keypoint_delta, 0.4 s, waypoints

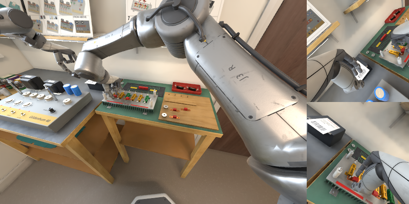R -221 351 470, 0 100 0, 23 0 97, 11, tips 15 32 134, 16 69 136, 7 47 76, -11 44 69. L -431 232 531, 0 100 0, -55 0 -84, 21, tips 15 -32 134, 26 -69 136, 7 -70 135, -11 -44 71. Base. Head -5 41. Camera 421, 0 65 76, 100 0 0

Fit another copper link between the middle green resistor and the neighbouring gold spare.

R501493500500501504498501496t500500500i500500500m500500504r500500502 L500500500498500496503500503t500500500i500501500m499500500r500500499 B500500500
